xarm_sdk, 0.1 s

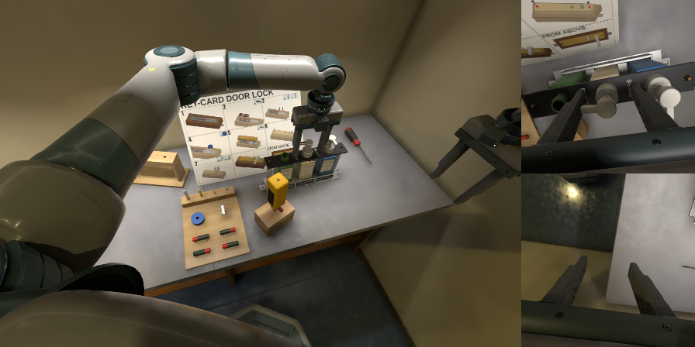R 569 -320 219, 0 0 -100, 84 55 0, 68. L 649 34 149, 0 1 -100, 51 -86 -1, 73. Base. Camera 129 22 661, 59 20 -78, 31 -95 0
right.set_servo_cartesian([568.9, -319.8, 219.4, 179.8, -0.1, 123.4])
right.set_gripper_position(451)
left.set_servo_cartesian([648.8, 34.4, 148.9, -179.6, -0.2, 30.5])
left.set_gripper_position(487)
base.move(0.0, 0.0, 0.0)

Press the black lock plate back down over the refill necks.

left.set_servo_cartesian([648.2, 35.0, 142.0, -179.9, -0.1, 30.1])
